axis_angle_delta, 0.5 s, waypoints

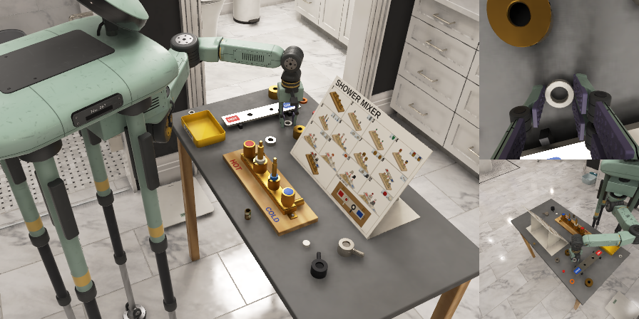R 739 -104 20, 0 -1 -100, -76 65 -1, 30. Base. Camera -396 -980 1022, 55 54 -64, 70 -71 0

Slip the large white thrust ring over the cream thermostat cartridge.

position: -2.3 -1.1 4.5; gripper: 2.6
base: 0.0 0.0 0.0
